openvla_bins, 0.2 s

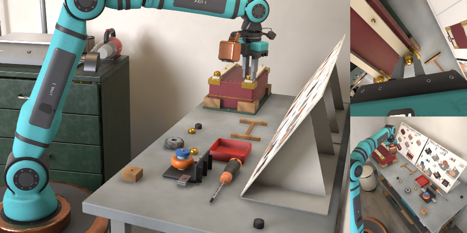R 258 -144 1624, -1 94 33, 67 25 -70, 23. Camera 1329, 1 -94 -33

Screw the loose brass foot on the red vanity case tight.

128 128 128 128 128 128 1
